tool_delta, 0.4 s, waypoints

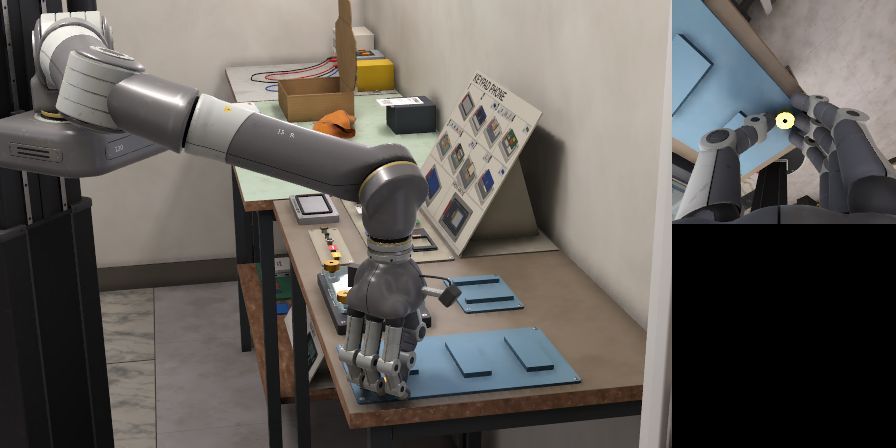R 59 695 1397, 0 100 0, -58 0 -82, 22, tips 0 -22 175, 30 17 178, 0 23 178, -30 19 178. Camera 1523, -1 32 95, 100 2 0

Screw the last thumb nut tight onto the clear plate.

R500500459500500476486t500504499i500498499m500494499r500498500
